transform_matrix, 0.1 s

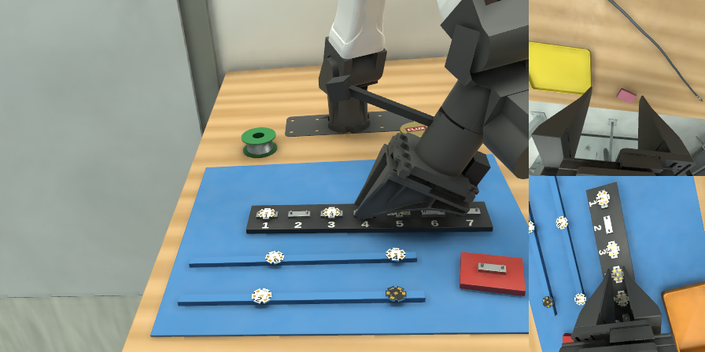R 323 -292 846, -2 -47 -88, -100 5 0, 20. L 398 297 948, 3 -1 -100, 8 100 -1, 75. Camera 885 -318 1240, -84 -13 -52, -9 99 -11
right matrix: -0.041 -0.999 -0.025 0.323 -0.882 0.048 -0.468 -0.292 0.469 0.003 -0.883 0.846; gripper: 0.020
left matrix: -0.996 0.078 0.033 0.398 0.078 0.997 -0.015 0.297 -0.034 -0.012 -0.999 0.948; gripper: 0.075

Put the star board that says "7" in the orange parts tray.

right matrix: -0.040 -0.999 -0.027 0.323 -0.882 0.048 -0.470 -0.292 0.470 0.005 -0.882 0.850; gripper: 0.017
